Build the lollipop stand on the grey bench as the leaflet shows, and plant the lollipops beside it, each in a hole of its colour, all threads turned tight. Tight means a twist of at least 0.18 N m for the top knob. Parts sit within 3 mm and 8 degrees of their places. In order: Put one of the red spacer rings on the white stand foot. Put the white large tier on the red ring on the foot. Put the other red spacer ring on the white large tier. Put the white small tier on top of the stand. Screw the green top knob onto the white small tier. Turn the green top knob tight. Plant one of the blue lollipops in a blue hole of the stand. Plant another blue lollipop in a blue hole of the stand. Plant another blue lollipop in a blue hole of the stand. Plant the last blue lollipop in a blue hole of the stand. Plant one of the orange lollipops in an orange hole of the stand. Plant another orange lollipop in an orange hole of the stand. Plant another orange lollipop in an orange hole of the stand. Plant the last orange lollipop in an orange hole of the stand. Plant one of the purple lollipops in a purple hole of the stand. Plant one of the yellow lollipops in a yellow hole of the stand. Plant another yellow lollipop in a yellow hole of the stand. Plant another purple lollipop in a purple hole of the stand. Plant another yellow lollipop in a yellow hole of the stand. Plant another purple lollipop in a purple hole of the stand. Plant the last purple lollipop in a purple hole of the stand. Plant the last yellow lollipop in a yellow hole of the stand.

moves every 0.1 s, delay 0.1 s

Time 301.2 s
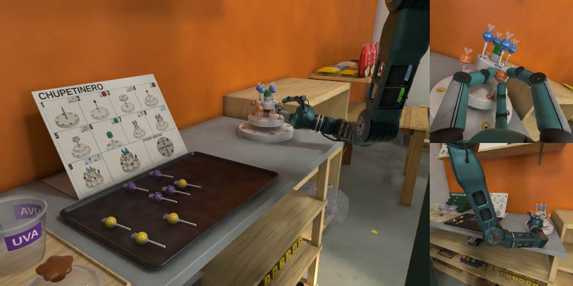C520 R564576565445481582582507557024t500479652i517510652m483510653e609567466

hold
Ri501501500m499501500
R501501499499500499500
R502505498496500497500
R504506492494500496500
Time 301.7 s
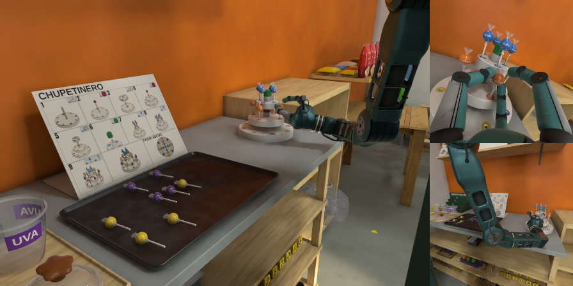C520 R564576565445481582582507557028t500477652i519511653m481511653e609567466

R506503483495499497500
R500498474493496495500
R484494466487491490500
R470491463483488488500
R463490464483488488500
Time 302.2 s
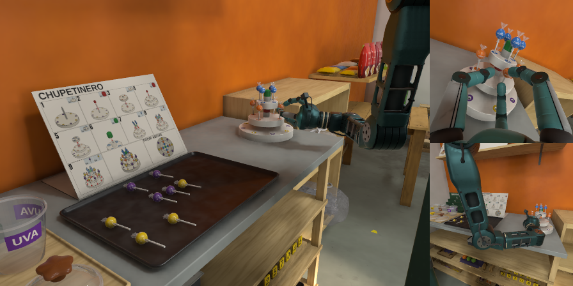C520 R562577554439501579579507561029t500477652i520512653m480511653e609569454

R460490467484489489500
R458490469485490489500
R457489470486490490500
R457489470487490491500
R457490470488491491500
